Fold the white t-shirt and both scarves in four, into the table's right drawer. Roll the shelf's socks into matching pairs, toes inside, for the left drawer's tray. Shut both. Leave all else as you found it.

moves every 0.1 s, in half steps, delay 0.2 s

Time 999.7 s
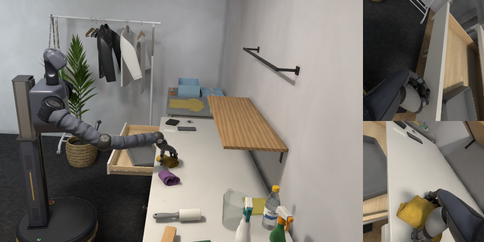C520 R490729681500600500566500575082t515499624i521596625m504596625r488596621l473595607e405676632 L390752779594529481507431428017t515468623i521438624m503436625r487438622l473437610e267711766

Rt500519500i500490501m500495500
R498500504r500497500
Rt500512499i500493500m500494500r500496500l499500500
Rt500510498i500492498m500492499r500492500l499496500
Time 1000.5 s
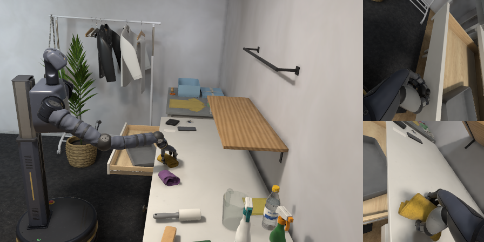C520 R491729681500600500566500575041t515525623i521578625m504583624r488583621l473583611e405676632 L390752779594529481507431428017t515468623i521438624m504436625r487438622l473437610e268711766

Rt500491501i500503500m500501500r500502500l500503500
Rt499488501i500505500m500503500r500506500l501505500
Rt500489501
Rt500494500i500503500
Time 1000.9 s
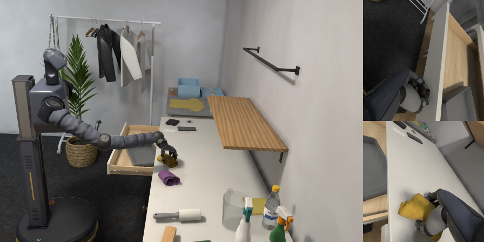C520 R491729681500600500566500575045t515519624i521578625m504580625r488578621l472581609e405676632 L390752779594528481506431428017t514468623i520438624m505436625r487438622l473437610e267711766

Rl500501500
hold
Rt500503500i500498500m500498500r500498500l500498500 Lt503468486
Rt500508500i500496500m500499500r500494500l500494500
Rt501514499i500493500m500497500
Rt501518497i500491499m500496499r500495500l500496500
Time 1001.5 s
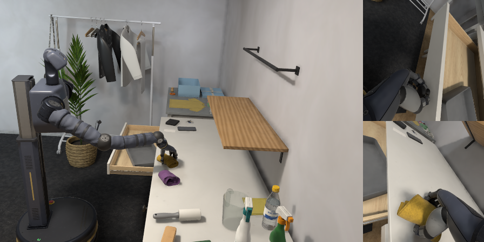C520 R491729681500600500566500575054t515512624i521581625m504581625r488582621l473583610e405676632 L390752779594528481506431428017t514468623i520438624m505436625r487438622l473437610e267711766

Rt501515497i500491499m500494499r500496500l500496500
Rt500509499m500494500r500495500l500495500
Rt500503500r500494500l500495500
Rt499499501i500498500m500497501r500495500l500495500
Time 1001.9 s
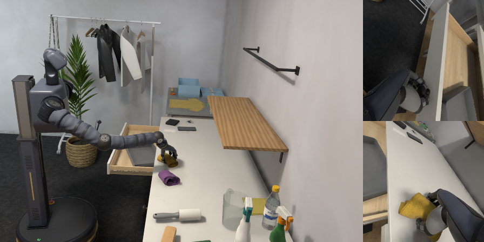C520 R491729681500600500566500575030t516530622i521572624m504576624r488575622l473577610e405676632 L390752779594528481506431428017t514468623i520438624m505436625r487438622l473437610e267711766

R498504502m500498500r500495500l500496500
Rt499498501l500496500 Lt504468486m499514492
Rt500498500r500497500
Rt499500500m500499500
